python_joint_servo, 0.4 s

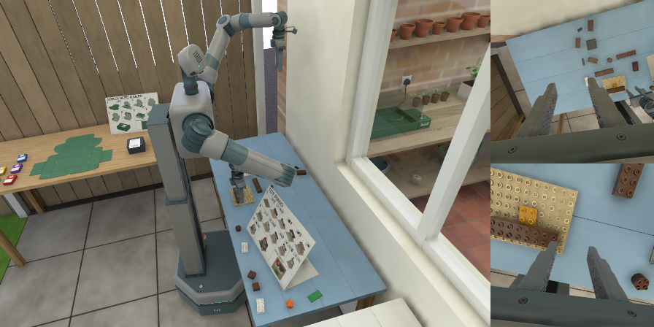R joints 60 6 -129 123 -139 78 -61, 226 -4 74, 0 0 -100, 26 -97 0, 49. L joints 147 51 -125 101 124 -98 44, 516 367 696, 0 1 -100, 7 -100 -1, 50. Torso joints 888. Base. Camera 238 -1368 1358, 2 80 -60, 99 -7 -7
right.servo_j([1.043, 0.100, -2.244, 2.146, -2.430, 1.354, -1.070])
right.gripper.move(0.049)
left.servo_j([2.572, 0.896, -2.183, 1.756, 2.160, -1.703, 0.776])
left.gripper.move(0.050)
torso.move(0.888)
base.move(0.000, 0.000, 0.000)

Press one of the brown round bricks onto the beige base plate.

right.servo_j([0.951, 0.491, -2.282, 2.335, -2.683, 1.396, -1.371])
left.servo_j([2.391, 0.949, -2.180, 2.056, 2.008, -1.453, 1.105])
torso.move(0.889)
